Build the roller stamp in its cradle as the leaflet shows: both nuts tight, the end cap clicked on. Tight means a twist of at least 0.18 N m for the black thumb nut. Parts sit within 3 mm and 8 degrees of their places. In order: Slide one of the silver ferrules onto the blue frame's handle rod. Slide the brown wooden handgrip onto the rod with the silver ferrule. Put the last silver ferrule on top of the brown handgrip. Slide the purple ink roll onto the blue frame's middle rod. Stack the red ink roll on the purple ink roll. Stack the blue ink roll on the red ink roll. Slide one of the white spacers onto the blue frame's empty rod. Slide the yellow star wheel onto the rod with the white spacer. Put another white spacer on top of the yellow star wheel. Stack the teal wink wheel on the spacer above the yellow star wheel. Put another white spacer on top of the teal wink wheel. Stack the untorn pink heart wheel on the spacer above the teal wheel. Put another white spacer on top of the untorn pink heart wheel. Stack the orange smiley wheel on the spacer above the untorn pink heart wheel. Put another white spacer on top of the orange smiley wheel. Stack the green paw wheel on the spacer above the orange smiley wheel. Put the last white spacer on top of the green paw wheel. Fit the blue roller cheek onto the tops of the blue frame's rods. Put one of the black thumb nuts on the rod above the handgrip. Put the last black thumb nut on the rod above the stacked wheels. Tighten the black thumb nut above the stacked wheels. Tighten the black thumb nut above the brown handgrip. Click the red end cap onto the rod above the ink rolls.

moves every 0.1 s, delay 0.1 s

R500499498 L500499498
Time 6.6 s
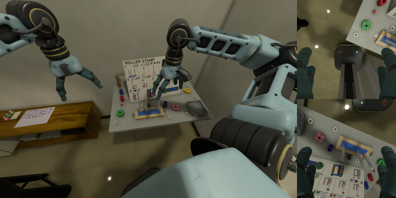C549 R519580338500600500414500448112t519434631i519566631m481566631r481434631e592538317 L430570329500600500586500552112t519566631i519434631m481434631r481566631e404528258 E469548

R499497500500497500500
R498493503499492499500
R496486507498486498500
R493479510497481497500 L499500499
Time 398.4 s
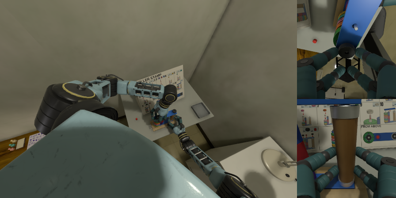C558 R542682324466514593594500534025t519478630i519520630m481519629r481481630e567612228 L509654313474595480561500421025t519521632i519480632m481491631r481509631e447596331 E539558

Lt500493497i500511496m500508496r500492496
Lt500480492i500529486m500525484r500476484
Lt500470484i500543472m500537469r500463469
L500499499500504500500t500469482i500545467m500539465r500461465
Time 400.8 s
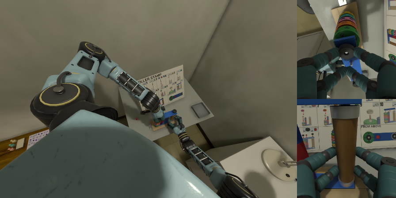C558 R542682324466514593594500534025t519478630i519520630m481519629r481481630e567612228 L516654315532595500501500600019t520517629i519482631m481495630r481505630e438566343 E539558

Lt498472485i501545466
L500499499
hold
Li501546466
Lt498478490i501538477m500531476r500469476
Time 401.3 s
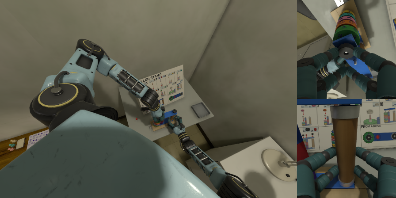C558 R542682324466514593594500534025t519478630i519520630m481519629r481481630e567612228 L516653315533594495513500599019t521517629i519481631m481495630r481505630e437564344 E539558

Lt499492498i501514495m500512494r500488494
Lt500501500i500499500m500499500r500501500
Lt500503500i500497500m500497500r500503500
Lt500505500i500496500m500495500r500505500
Lt499511500i500492499m500483500r500517500
Lt499513501m500483501r500517501
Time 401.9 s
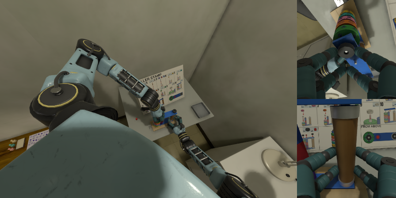C558 R542682324466514593594500534025t519478630i519520630m481519629r481481630e567612228 L516653315533594495514500599028t521521630i519477632m481491630r481509630e437564344 E539558

Lt498506502i500498500r500514501
Lt498498501i500501500m500493500
Lm500496500r500504500
Lm500498500
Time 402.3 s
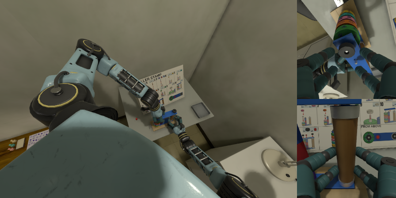C558 R542682324466514593594500534025t519478630i519520630m481519629r481481630e567612228 L516653315533594495514500599039t519528631i519473631m481476631r481524631e437564344 E539558

Lt500499500
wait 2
L500493498
L501487499e503491501
L511481502501499502500e511490504
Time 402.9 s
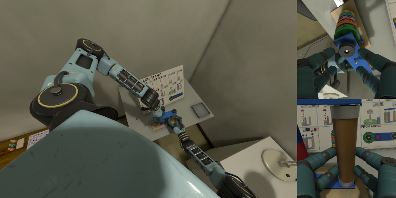C558 R542682324466514593594500534025t519478630i519520630m481519629r481481630e567612228 L516652314533594495514500599036t519526631i519474631m481474631r481526631e437564343 E539558

L523479506501497504500e525489507
L538481511501495507500
L548486516501493510500
L554494518501492512500
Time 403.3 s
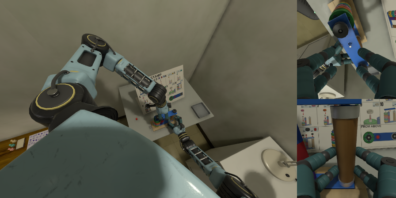C558 R542682324466514593594500534025t519478630i519520630m481519629r481481630e567612228 L525646317528596497510500599036t519526631i519474631m481474631r481526631e444560345 E539558

L554501519501492513500
L546506516501494512500
L535507512501495510500
L520505507
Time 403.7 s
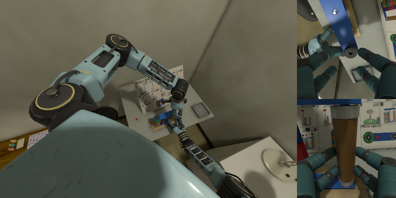C558 R541682324466514593594500534025t519478630i519520630m481519629r481480630e566612228 L542647324512599499502500600036t519526631i519474631m481474631r481526631e466561345 E539558

L509502503
Ri501471486m501475490r501529485
Ri501471486m501475490r501529485 L499499499500500500500
Ri501471485m501475490r501529485
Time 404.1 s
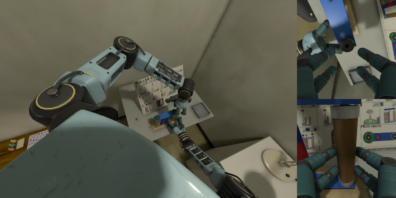C558 R542682324466514593594500534025t519478630i519520630m481519629r481481630e567612228 L546648325509600500500500600036t519526631i519474631m481474631r481526631e473562343 E539558

hold
L500501500
Ri501471485m501475489r501529485 L499506500
Ri501471485m501476489r501528485 L499512500
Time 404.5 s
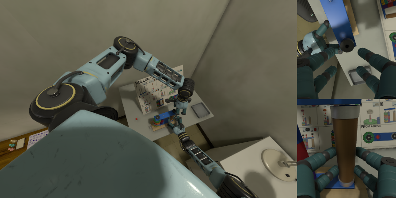C558 R541682324466514593594500534025t519478630i519520630m481519630r481481630e567612228 L545648325509600500500500600036t519526631i519474631m481474631r481526631e473562343 E539558

Ri501472485m501476489r501528485 L499516499
Ri501472486m501476490r501528486 L499516499500496500500
L499511502500478500500e504504498
Ri501471485m501476489r501528485 L498505506500457500500
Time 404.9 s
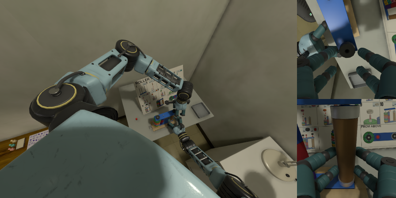C558 R541682324466514593594500534025t519478630i519520630m481519630r481481630e567612228 L545653325509600500497500600036t519526631i519474631m481474631r481526631e474564343 E539558

Ri501471485m501476489r501528485 L496501508501442500500
Ri501471486m501476490r501528485 L495499507501436500500
L493499506501434500500e499506499
Ri501471485m501476489r501528485 L492499505500434500500e500505499
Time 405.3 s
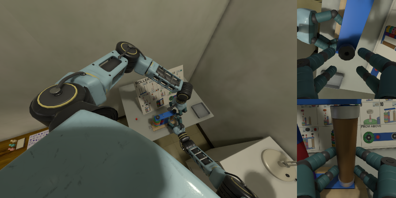C558 R542682324466514593594500534025t519478630i519520630m481519630r481481630e567612228 L544654328506600506436500577036t519526631i519474631m481474631r481526631e474566342 E539558

Ri501471485m501476489r501528485 L491500504500434499500e499506499
Ri501471485m501476489r501528485 L490500502500434499500e498507499
Ri501471485m501476489r501528485 L490500500500434500500e497508499
Ri501471485m501476489r501529485 L490499498500434500500e498508499
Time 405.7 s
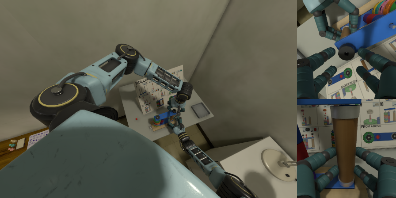C558 R541682324466514593594500534025t519478630i519520630m481519630r481481630e566612228 L541654330501600509400500508036t519526631i519474631m481474631r481526631e473568342 E539558

Ri501471485m501475489r501529485 L490499497500434500500e499510498
Ri501471485m501475489r501529485 L491499495500434500500e497509498
Ri501471485m501475489r501529485 L492500493500434500500e497509498
Ri501471485m501476489r501529485 L493500491500434500500e498509498
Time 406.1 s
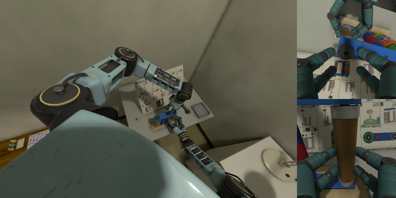C558 R541682324466514593594500534025t519478630i519520630m481519630r481481630e567612228 L538654329494600506424500435036t519526631i519474631m481474631r481526631e472571342 E539558

Ri501471485m501476489r501528485 L495500490501434500500e497509498
Ri501471485m501476489r501528485 L497500490500438500500t500495500i500506500m500505500r500495500
Ri501471485m501476489r501528485 L498500493500456500500
Ri501471485m501476489r501529485 Lt500495500
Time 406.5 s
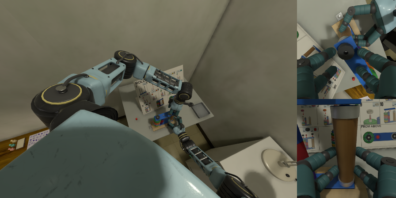C558 R541682324466514593594500534025t519478630i519520630m481519629r481481630e567612228 L536654326491600501490500400032t519524631i519476631m481476631r481524631e470574341 E539558

Ri501471485m501475489r501529485 Lt500495500i500505500m500505500r500496500
Ri501471485m501475489r501529485 Lt500497499i500506498m500505499r500495499
Ri501471485m501475489r501529485 L500499499t500487495i500521491m500520492r500480492
Ri501471485m501476489r501529485 L500499499500504500500t500478490i500534482m500531484r500468484
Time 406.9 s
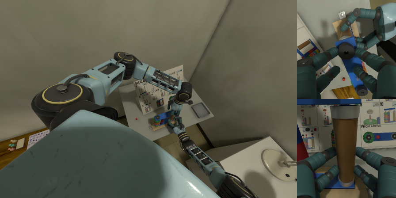C558 R542682324466514593594500534025t519478630i519520630m481519630r481481630e567612228 L536654325491600500502500400024t519520631i519480631m481482631r481519630e470575341 E539558

Ri501471485m501476489r501528485 L500499502500524500500m500528485
Ri501471485m501476489r501528485 L501499506500547500500t500480492i500531485m500515492r500485492
Ri501471485m501476489r501528485 L503499508500563500500t500483494i500526488m500511495r500490495e505489502
Ri501471485m501475489r501529485 L505499508500570500500t500485495i500523490m500508497r500493497e506488502
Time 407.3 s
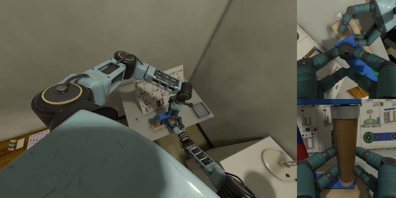C558 R542682324466514593594500534025t519478630i519520630m481519629r481481630e567612228 L536654327492600503469500405020t519518630i519482630m481495626r481506626e470574341 E539558

Ri501471485m501475489r501529485 L507498507500571500500t500487496i500521492m500505498r500495498e506488502
Ri501471485m501475489r501529485 L508499505500572500500t500489496i500518493m500503499r500497499e505490502
Ri501471485m501475489r501528485 L509499503500572500500t500491497i500516495m500501500r500499500e503490502
Ri501471485m501475489r501528485 L510499501500572500500t500492498i500513496m500499501r500501501e504491501
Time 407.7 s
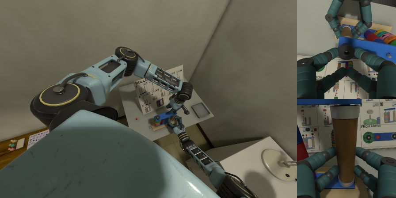C558 R541682324466514593594500534025t519478630i519520630m481519630r481481630e566612228 L539654330496600508408500460021t519519630i519481631m481494627r481507626e472570342 E539558

Ri501471486m501476490r501528486 L510499499500572500500t500493498i500512496m500497501r500502501e504492501
Ri501471486m501476490r501529486 L510499497500571500500t500495499i500511497m500496501r500503501e502493501
Ri501471485m501476489r501528485 L508499495500571500500t500495499i500509498m500496502r500504502e503493501
Ri501471485m501475489r501528485 L508499493500572500500t500496499m500496501r500505501e502492501
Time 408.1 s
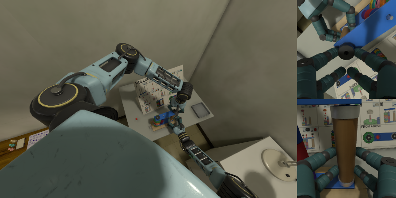C558 R541682324466514593594500534025t519478630i519520630m481519630r481481630e567612228 L543654329504600508410500543022t519519631i519481631m481491628r481509628e473567342 E539558

Ri501471486m501476490r501528486 L506499491500572500500i500508497m500497501r500504501e503494500
Ri501471486m501476490r501529486 L504499489500572500500t500496499i500508498m500497501r500503501e503495500
Ri501471485m501476489r501529485 L501499489500571500500e503495500
Ri501471485m501476489r501529485 L499500488500572500500t500494499i500510497m500501500r500499500e503496500
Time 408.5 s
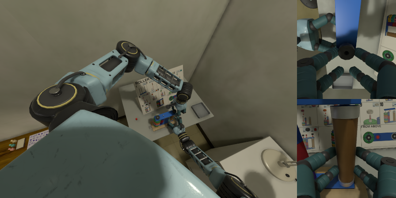C558 R541682324466514593594500534025t519478630i519520630m481519630r481481630e566612228 L545654327508600502474500597023t519519631i519481631m481487629r481513629e474565342 E539558

Ri501471486m501476490r501528486 L497500488500572500500t500494498m500502499r500498499e502497500
Ri501471486m501476490r501528486 L495500489500572500500e502497500
Ri501471485m501475489r501528485 L493499491500571500500t500495499i500507498m500500499r500501500e502497500
Ri501471485m501475489r501528485 L492499492500571500500m500499501e501497500
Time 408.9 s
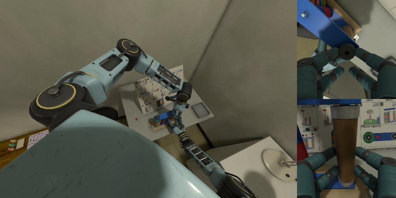C558 R541682324466514593594500534025t519478630i519520630m481519630r481481630e567612228 L544654323507600495556500583022t518520631i519481631m481489629r481512629e475564342 E539558

Ri501471486m501476490r501528486 L490499494500572500500t500494498i500508497m500500501r500500501e501498500
Ri501471486m501476490r501529486 L490500495500568500500t500495498i500507498m500501500r500499500e503498499
Ri501471485m501475489r501529485 L492500497500548500500t500498499i500502499m500501499
Ri501471485m501475489r501529485 L496499498500525500500t500501500i500499500m500499499r500501499
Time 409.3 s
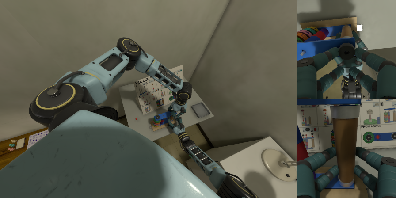C558 R541682324466514593594500534025t519478630i519520630m481519630r481481630e567612228 L541654321501600491599500515023t519520631i519481631m481489629r481512629e475563342 E539558

Ri501471486m501476490r501528486 Lt500503500i500497500m500496500r500504500
Ri501471486m501476490r501528486 Lt500505500i500495500m500494500r500506500
Ri501471486m501476490r501528486 Lt500506500i500494500m500490502r500509502
Ri501471486m501476490r501528486 Lt500503500i500496500m500491502r500508502
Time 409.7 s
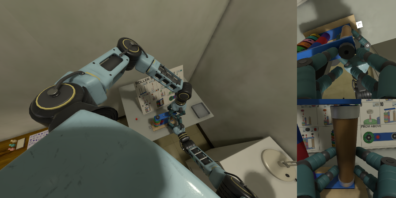C558 R541682324466514593594500534025t519478630i519520630m481519630r481481630e566612228 L541654321500600491600500502030t519524631i519477631m481485629r481516629e476563342 E539558

Ri501471486m501476490r501528486 Lt500501500m500492502r500507502
Ri501471486m501476490r501528486 Lt500499500
Ri501471486m501476490r501528486
Ri501471486m501476490r501528486 Lt500499500r500502500
Ri501471486m501476490r501528486 Lm500499500
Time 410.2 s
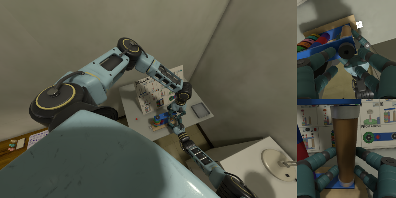C558 R541682324466514593594500534025t519478630i519520630m481519630r481481630e566612228 L541654321500600491600500502035t519525631i519475632m481476631r481524631e476563342 E539558

Ri501471486m501476490r501528486
Ri501471486m501476490r501528486
Ri501471486m501476490r501528486 L500500499500496500500
Ri501471486m501476490r501528486 L503500500500476500500
Ri501471486m501476490r501528486 L506500502500454500500
Ri501471486m501476490r501528486 L508500503500437500500e499502500
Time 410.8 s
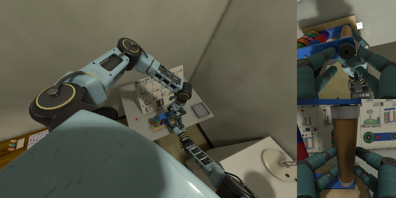C558 R541682324466514593594500534025t519478630i519520630m481519630r481481630e566612228 L541654321502600491599500517035t519525631i519475632m481475631r481525631e476563342 E539558

Ri501471486m501476490r501528486 L508499505500430500500e500501500
Ri501471486m501475490r501528486 L507499506500428500500e500501500
Ri501471486m501475490r501528486 L505499508500428500500e499503500
Ri501471485m501475489r501528485 L503500509500428500500e498503500
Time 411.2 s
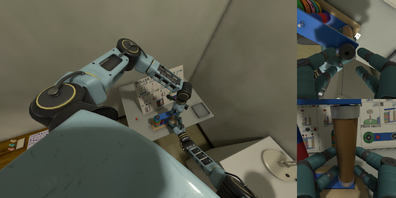C558 R541682324466514593594500534025t519478630i519520630m481519630r481481630e566612228 L544654323507600495555500584035t519525631i519474632m481475631r481525631e475563342 E539558

Ri501472486m501475489r501528486 L501499509500428500500
Ri501472486m501476489r501528486 L499499509500428500500
Ri501472486m501476489r501528486 L497499509501428500500
Ri501472486m501476489r501528486 L495500508501428500500e499506499
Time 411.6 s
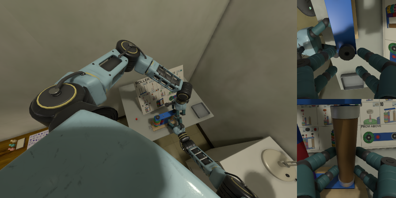C558 R542682324466514593594500534025t519478630i519520630m481519630r481481630e567612228 L545654327508600502472500596035t519525631i519474632m481475631r481525631e474565342 E539558

Ri501472486m501476490r501528486 L493500508501428500500e499505499
Ri501472486m501476490r501528486 L491500506500428500500e499506499
Ri501472486m501476490r501528486 L490499504500428500500e498507499
Ri501472486m501476489r501528486 L489499501500428500500e497508499
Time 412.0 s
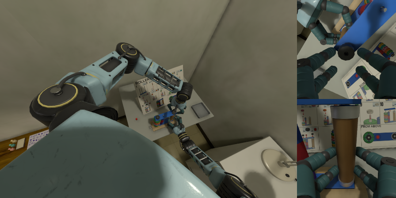C558 R541682324466514593594500534025t519478630i519520630m481519630r481481630e566612228 L542654330503600508409500542035t519525631i519474632m481475631r481525631e474567342 E539558

Ri501472486m501476489r501528486 L489499499501429500500e497508499
Ri501472486m501476489r501528486 L489500497501429500500e496508499
Ri501472486m501476489r501528486 L490500495501428500500e497510498
Ri501472486m501476489r501528486 L491500493500428500500e497509498
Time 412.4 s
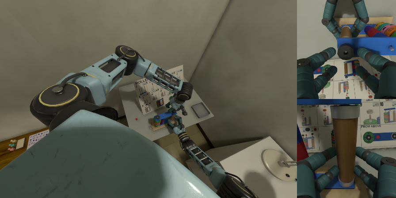C558 R542682324466514593594500534025t519478630i519520630m481519630r481481630e567612228 L539654330496600508409500459035t519525631i519474632m481475631r481525631e472569342 E539558

Ri501472486m501476490r501528486 L493499491500428500500e496510498
Ri501472486m501476490r501528486 L495499490500428500500e496510498
Ri501472486m501476489r501528486 L497499489501432500500t500495500i500506499m500504500r500496500e496510498
Ri501472486m501476489r501528486 L498500492501452500500e497507498
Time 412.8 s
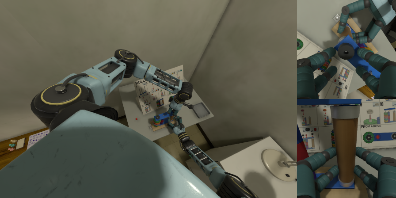C558 R542682324466514593594500534025t519478630i519520630m481519630r481481630e567612228 L536654327491600502472500404034t519525631i519475632m481475631r481525631e471573341 E539558

Ri501472486m501476489r501528486 Lt500495500i500506500m500504500r500496500
Ri501472486m501476489r501528486 L499500498500492500500t500496500i500504500m500504500r500496500
Ri501472486m501476489r501528486 Lt500495498i500508498m500508498r500492498
Ri501472486m501476489r501528486 Lt500485494i500523490m500522491r500478491
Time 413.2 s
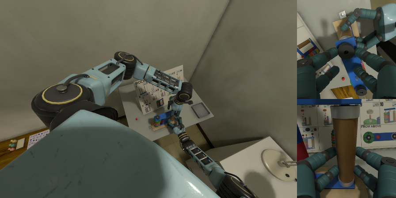C558 R542682324466514593594500534025t519478630i519520630m481519630r481481630e566612228 L536654325491600500504500400024t519520631i519479631m481480631r481520631e470575341 E539558

Ri501472486m501476489r501528486 L499500500500504500500t500478489i500534481m500532483r500468483
Ri501472486m501476489r501528486 L500499503500524500500t500481492i500530485m500522488r500478488
Ri501472486m501476489r501528486 L501499506500547499500t500482494i500527488m500511495r500489495
Ri501472486m501476489r501528486 L503499508500564500500t500485495i500524490m500508497r500492497e505490502
